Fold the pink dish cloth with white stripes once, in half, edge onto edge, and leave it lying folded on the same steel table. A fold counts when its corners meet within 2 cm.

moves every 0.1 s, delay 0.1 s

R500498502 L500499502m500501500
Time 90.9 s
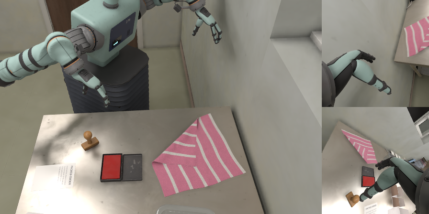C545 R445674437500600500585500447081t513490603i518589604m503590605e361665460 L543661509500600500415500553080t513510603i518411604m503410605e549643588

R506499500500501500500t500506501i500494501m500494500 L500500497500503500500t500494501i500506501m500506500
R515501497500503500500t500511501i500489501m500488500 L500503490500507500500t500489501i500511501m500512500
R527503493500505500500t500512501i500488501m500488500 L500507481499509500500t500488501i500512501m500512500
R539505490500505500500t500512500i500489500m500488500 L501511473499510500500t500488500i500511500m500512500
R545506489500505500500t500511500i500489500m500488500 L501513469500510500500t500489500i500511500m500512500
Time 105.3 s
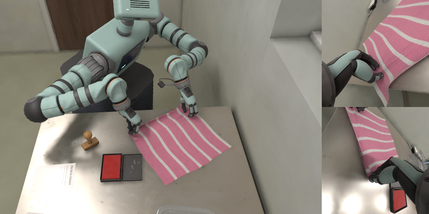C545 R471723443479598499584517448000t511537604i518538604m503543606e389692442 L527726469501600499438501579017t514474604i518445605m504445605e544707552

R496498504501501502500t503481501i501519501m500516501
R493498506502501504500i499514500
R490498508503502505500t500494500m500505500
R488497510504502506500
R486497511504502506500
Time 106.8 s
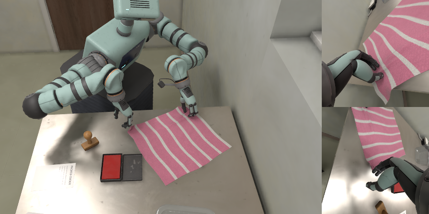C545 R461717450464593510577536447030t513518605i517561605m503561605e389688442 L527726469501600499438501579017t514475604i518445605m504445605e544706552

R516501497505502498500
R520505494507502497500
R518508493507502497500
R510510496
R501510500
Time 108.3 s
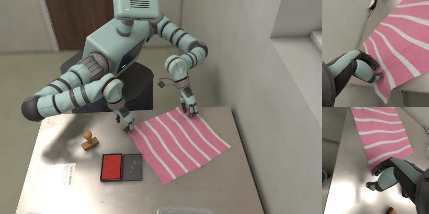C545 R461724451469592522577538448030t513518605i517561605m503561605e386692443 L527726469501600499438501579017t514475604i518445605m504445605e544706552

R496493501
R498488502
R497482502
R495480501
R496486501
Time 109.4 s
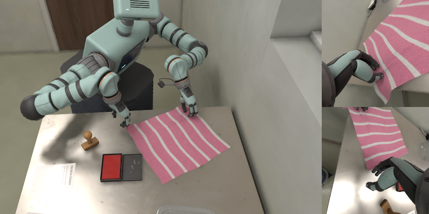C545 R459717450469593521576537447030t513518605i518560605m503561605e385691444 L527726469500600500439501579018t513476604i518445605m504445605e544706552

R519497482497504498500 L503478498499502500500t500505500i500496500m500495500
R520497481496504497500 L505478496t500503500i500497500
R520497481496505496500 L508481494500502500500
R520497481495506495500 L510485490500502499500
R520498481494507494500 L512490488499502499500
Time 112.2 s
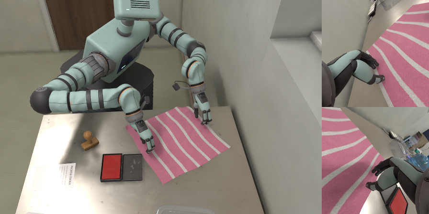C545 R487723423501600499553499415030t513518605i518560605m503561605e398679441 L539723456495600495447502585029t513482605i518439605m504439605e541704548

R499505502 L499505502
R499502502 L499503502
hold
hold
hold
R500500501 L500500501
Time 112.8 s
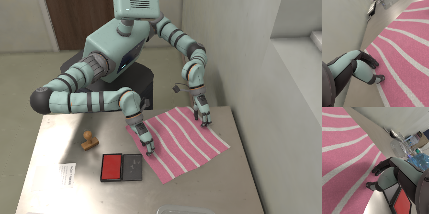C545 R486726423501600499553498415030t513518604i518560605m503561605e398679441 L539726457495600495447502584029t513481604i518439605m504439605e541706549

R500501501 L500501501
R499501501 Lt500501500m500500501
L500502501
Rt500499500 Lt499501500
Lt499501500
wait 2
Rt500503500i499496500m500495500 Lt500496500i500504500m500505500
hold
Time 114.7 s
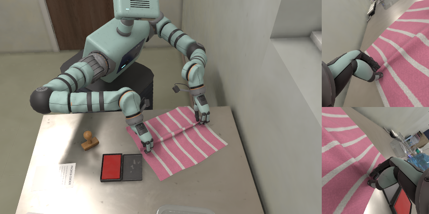C545 R486726423501600499553498415008t513526604i518547605m503546605e398679441 L539726457495600495447502585005t513472604i518454606m504454605e541706549

Rt500504500i500495499m500495500 Lt500495500i500506499m500504501
Ri500495499m500495500 Lt500495500i500505499m500504501
Rt500505500i500496499 Lt500497500m500504501
Rt500505500 Lt500491497i499506498m500502499
Rt500502500i500499500 Lt501482494i498510496m500505497
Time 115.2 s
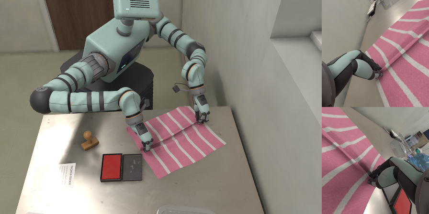C545 R486726424501600498553498415000t512528605i518541605m503540606e398679441 L539725457495600495447502585000t513471606i518459605m504460606e541706549

Rt501510497i499494498m501495498 Lt502475491i498514494m500507496
Rt502517494i498489495m501493496
Rt502521492i498487494m501492496
Lt503477490i499515493
hold
R499499502 L501499502
R499490504t502521492 L500490504
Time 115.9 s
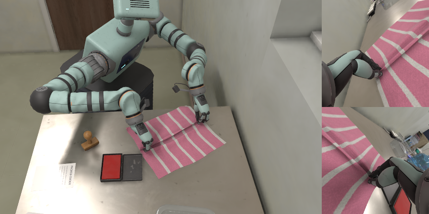C545 R486726423501600498553498415000t512529605i518539605m504539606e398679441 L539726457495600495447502585000t513469605i518458605m502461605e541706549

R498478508i498488494 L499479508
R496465514 L496466514
R495457519 L494457519
R495455522i498487494 L495455522t502477491
R495457523 L495457522
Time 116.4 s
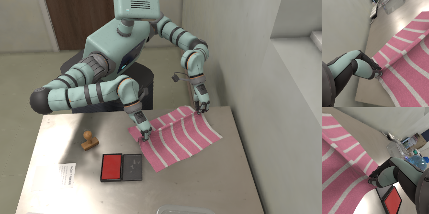C545 R485713429501600498553498415000t512529605i517540605m504539606e398679441 L538713462495600494447502584000t513469605i518458605m502462605e543700550

R496460522 L495460522
R496462521 L495462522
R496467520 L495467519
R496475516 L496475515
R497487508 L498487509
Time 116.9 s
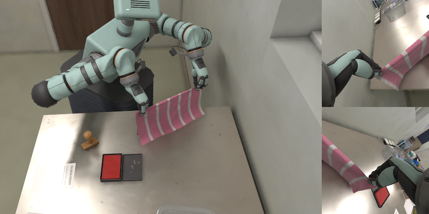C545 R483692440501600498553498415000t512529605i519539604m504539606e401672442 L535692473495600494446502584000t513468605i518458605m502462605e547687555

R499495503
hold
hold
hold
hold
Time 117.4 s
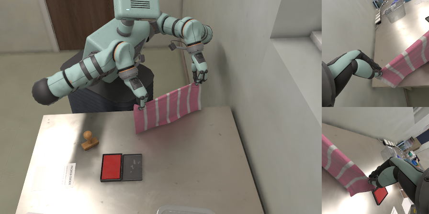C545 R483689442501600499553498415000t512529605i519539604m504539606e402671443 L535689474495600495446502584000t513468605i518458605m502462605e547685555

hold
hold
hold
R499498502
hold
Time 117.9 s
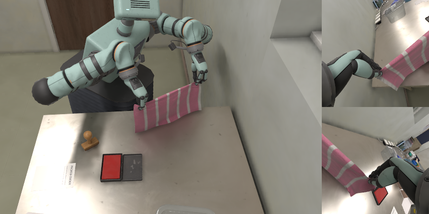C545 R483689442501600499553498415000t512529605i519539604m504539606e402671443 L535689474495600495446502584000t513468605i518458605m502462605e547685555

hold
hold
hold
hold
hold
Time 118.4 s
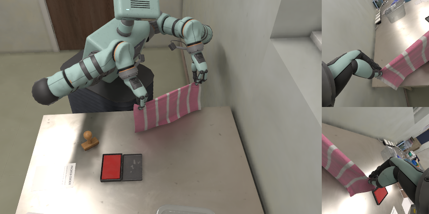C545 R482689442501600499553498415000t512529605i519539604m504539606e402671443 L535689474495600495446502584000t513468605i518458605m502462605e547685555

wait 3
R500499501 L500499501
R504502496 L503501496499501499500
R508505490 L506505489497501499500
R511506483 L511507483496500498500
R515509477 L515509478495500497500
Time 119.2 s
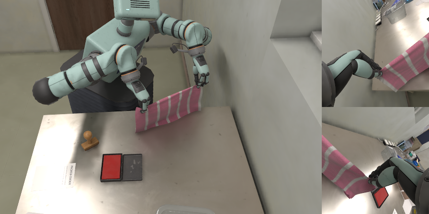C545 R485691438501600499553499415000t512529605i519539604m504539606e402670443 L537691471496600492447504585000t513468605i518458605m502462605e546687554

R517517473 L517518474494500497500
R518526471 L518527472494500496500
R519532470 L519532471494500496500
R519535470 L519535471494500496500
R518536471 L519537473494499496500
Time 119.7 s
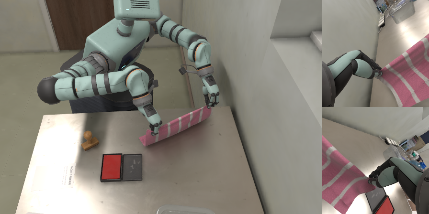C545 R495704422500600499553499415000t512529605i519539604m504539606e407669442 L547704454502599483448515584000t513468605i518458605m502462605e542695549

R518535472e522498498 L517536474494499496500
R516531476e522499498 L515532477494500496500
R513526480499500499500e522500498 L513527481495500497500
R509516486 L509516487496500498500
R505507492 L505507492497500498500
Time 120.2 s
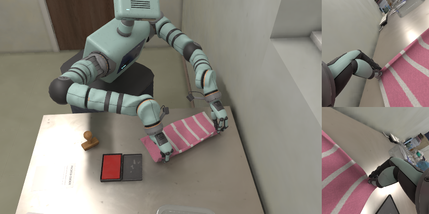C545 R504722408500600499553499415000t512529605i519539604m504539606e417668441 L556722440507596475449525582000t513468605i518458605m502462605e536702544

R502501497 L502501498
L500499501
hold
hold
R494489510 L494489510501500501500
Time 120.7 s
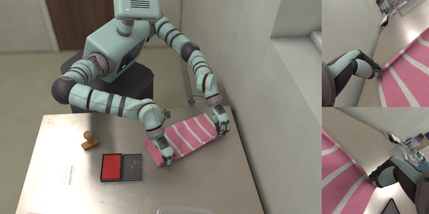C545 R505724406501600498553498415000t512529605i519539604m504539606e419668441 L557724438508596473449528582000t513468605i518458605m502462605e533701542

R488479520 L489479518503500502500
R483470528 L485470525505500503500
R481464532 L483466528506500504500
R480462533 L483465528506500505500
R480462532 L483465528506500505500e507483505
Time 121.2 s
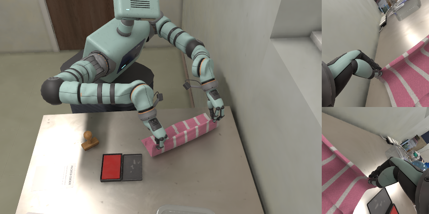C545 R498710418502600498553497415000t512529605i519539604m504539606e410669442 L550711449504598480448519583000t513468605i518458605m502462605e539700547

R480463532 L483466527507500504500
R481466531 L484469526507500504500
R483474527 L486476522505500503500
R486482523 L489483518504500503500
R489492519 L493490514503500502500
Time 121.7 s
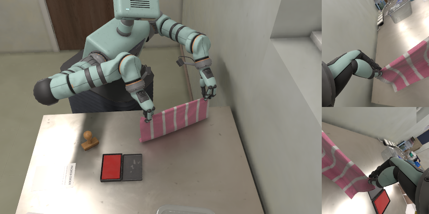C545 R488694433502600498553497415000t512529605i519539604m504539606e403670442 L542696462497599490447507584000t513468605i518458605m502462605e542692550

R492500514 L495496510502500501500
R495501508 L496498506502500501500
hold
hold
hold
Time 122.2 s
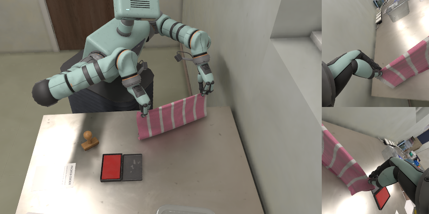C545 R485694438501600498553498415000t512529605i519539604m504540606e402672442 L540695465496600493447503584000t513468605i518458605m502462605e543690550

hold
hold
hold
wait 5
R500503500 L501503497499501500500
R501509496500501500500 L503508492498502499500
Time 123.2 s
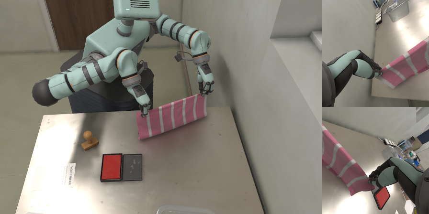C545 R485694438501600498553498415000t512529605i519539604m504539606e402671442 L540695465496600493447503585000t513468605i518458605m502462605e543690550

R505516489500502500500 L507515487496502498500
R509522482500502500500 L510522481495502497500
R513528476500502500500 L512528477494502496500
R515532472500503500500 L514532474493503495500
R515533472499503500500 L514533473492503495500
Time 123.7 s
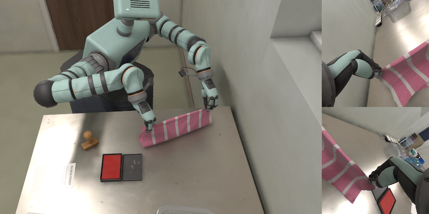C545 R490707428500600499550499413000t512529605i519539604m504540606e403672442 L546707454500599485451513586000t513468605i518458605m502462605e541697548

R514532473499503499500 L514533474492503496500
R512527477e517497498 L512528478493502497500
R509521482499501499500 L509522483494502497500
R505512488 L505512490495501497500
R503503494500501500500 L502504496
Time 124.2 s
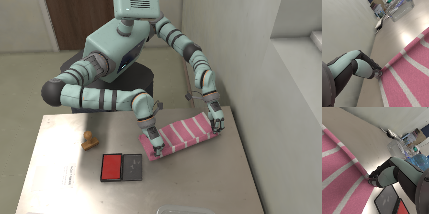C545 R497723415500600499546499411000t512529605i518539604m504540606e410670441 L552723440505596474456526586000t513468605i518458605m502462605e536704545

L501500499
R500498501 L500498501
R499498501499500499500
hold
hold
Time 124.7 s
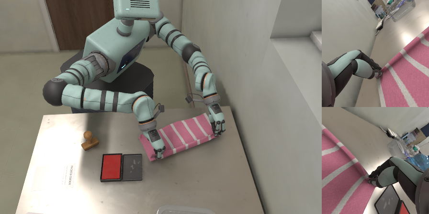C545 R497723413500600498546498411000t512529605i518539604m504540606e411669441 L553724439506596472456527586000t513468605i518458605m502462605e535704544

R500498501 L500498502499501500500t502478491i498515493
R500498500t502513495i499497498m500500497 L500498501498501499500t501487494i499507497m501499499
R501498499t501498499i500514502m500512499 L500497500497500499500t500503498i500488501m501486501
R502498497t501487500i500519501m500521500 L501497498496500498500t500515499i500480500m500480501
R503498495t500483500i500521500m500517499 L503496496495500497500t500519500i500479500m501479500
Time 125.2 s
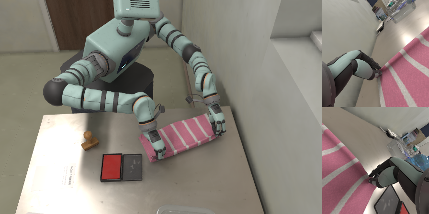C545 R498723412501600498546498411004t513530604i519545605m503546605e412669441 L553723438507595469457531585002t513468604i518453606m503454605e535705544

R504498493t500487501i499515500m500514500 L503496494495500498500t500514501i500487499m501486500
R504498491t500494500i499508500m500507500 L504495493495500498500
R504497491m500503500 L504495492495500497500i500499500
R504493493 L502492494495500498500
R502488497500500500500 L501488498497500499500
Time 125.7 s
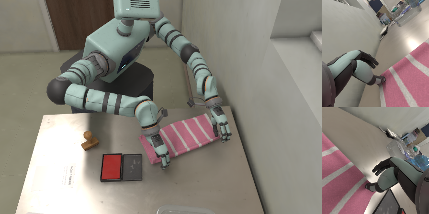C545 R500723407500600498546498411036t513515604i518564606m503563605e415668441 L556722433511591461459540582036t513485605i518436605m504436605e533704542

R498480503 L499479505
R495471510 L495471511
R492464517 L491464518
R490463520 L489464521
R493477514 L493477515
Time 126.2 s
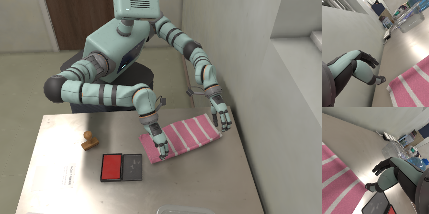C545 R498709411501600498546498411037t513515604i518564606m503563605e413667442 L554708437512591459459542581036t513485605i518436606m504436605e536701544

R498492506 L497492506500500500500
Le501497500
L500499501
hold
hold
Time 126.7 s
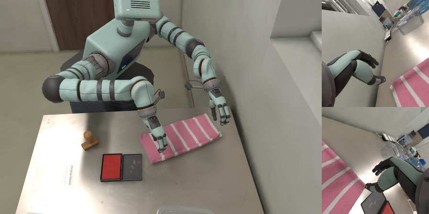C545 R498706413500600499546499411037t513515604i518564606m503563605e411667442 L553704439512591459459542581036t513485605i518436606m504436605e539699546

hold
R499497501
hold
hold
hold
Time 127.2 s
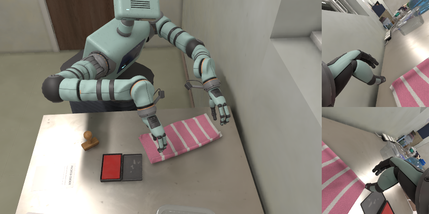C545 R497706413500600499546498411037t513515604i518564606m503563605e411667443 L553704439512591459459542581036t513485605i518436606m504436605e539699546

hold
R499498502
hold
hold
hold
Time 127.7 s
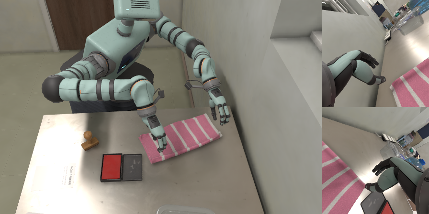C545 R497706413500600498546498411037t513515604i518564606m503563605e411667443 L553704439512591459459542581036t513485605i518436606m504436605e539699546

hold
hold
hold
hold
hold
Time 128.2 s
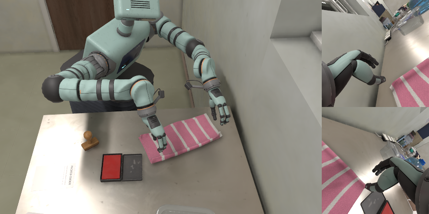C545 R497706413500600498546498411037t513515604i518564606m503563605e411667443 L553704439512591459459542581036t513485605i518436606m504436605e539699546

done
